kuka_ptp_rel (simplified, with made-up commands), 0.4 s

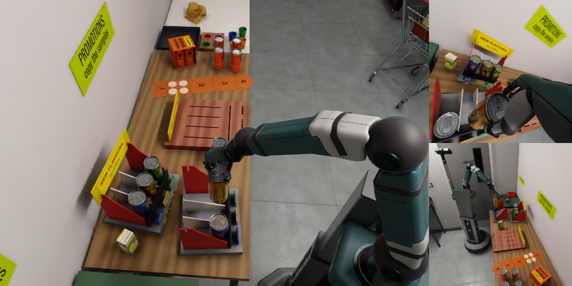R joints 99 19 113 19 6, 0 -517 1252, 8 12 -99, -23 -96 -14, 42, tips 15 8 124, 15 85 125, 6 45 63. Torso joints 890. Base. Camera 484 -257 2110, -54 -30 -78, -48 88 -1

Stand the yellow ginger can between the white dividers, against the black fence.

PTP_REL {A1 -0.13, A2 0.38, A3 1.83, A4 -2.46, A5 0.13}
GRIP(26.5)
